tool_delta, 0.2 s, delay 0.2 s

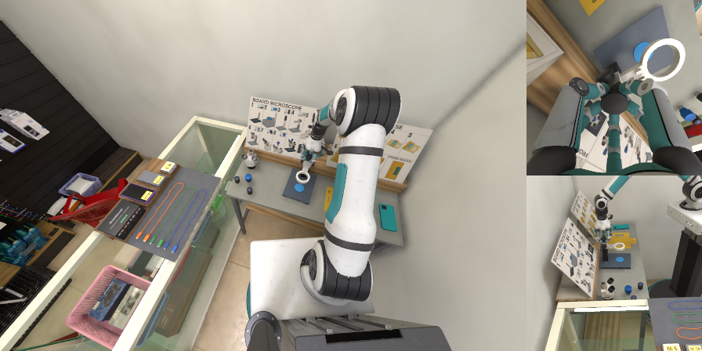R 254 731 631, 0 100 0, -96 0 28, 36, tips 0 -26 146, 25 -9 146, 15 22 146, -15 21 146, -25 -7 146. Base. Camera 927, 0 82 57, 100 0 0

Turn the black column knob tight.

R501501499501500598485t500522488i471510482m484476484r517477483l529508482 B500500500
